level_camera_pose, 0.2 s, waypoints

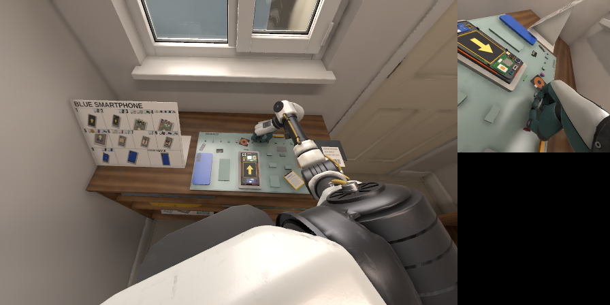R 163 692 498, 2 100 -1, -100 2 9, 0, tips 17 36 107, 19 56 109, 6 43 74, -10 40 66, -21 39 60. Base. Camera 708, 0 85 53, 100 0 0
R541673375502600499400502509000t500500500i500500500m500500500r500500500l500500500 B500500500

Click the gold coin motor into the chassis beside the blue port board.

R541673374t500500498i500498498m500500498r500500499l500500499
